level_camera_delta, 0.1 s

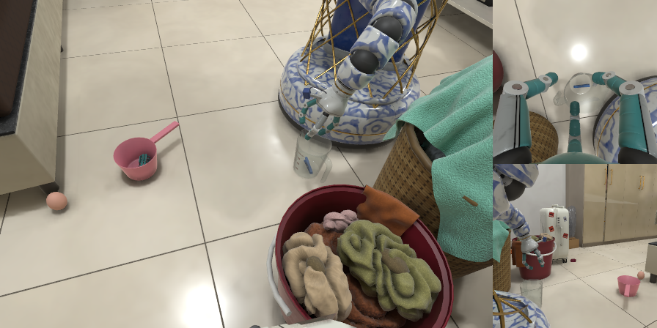R 223 609 642, -34 94 -2, 37 15 92, 60, tips 0 -38 147, 33 19 147, -32 19 147. Camera 851, 3 77 63, 100 -4 0

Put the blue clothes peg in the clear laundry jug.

done
